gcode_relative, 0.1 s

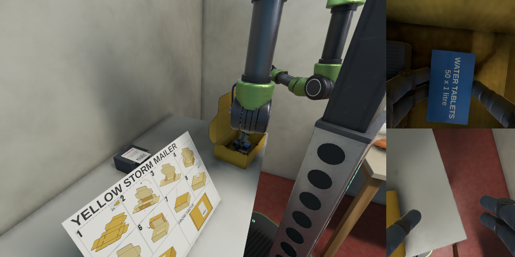R 386 -281 142, 24 0 -97, 23 -97 6, 71, tips 0 -45 145, 12 43 146, -12 44 147. L 294 -84 28, 24 6 -97, 24 -97 0, 44, tips 0 31 145, 12 -30 146, -12 -30 146. Base. Camera -195 663 582, 68 -55 -48, -63 -78 0

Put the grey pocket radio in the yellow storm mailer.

T1 G91 G1 X0.0 Y0.0 Z0.0 A0.0 B0.0 C0.0 S71.7
T2 G91 G1 X0.0 Y0.0 Z0.0 A0.0 B0.0 C0.0 S29.6
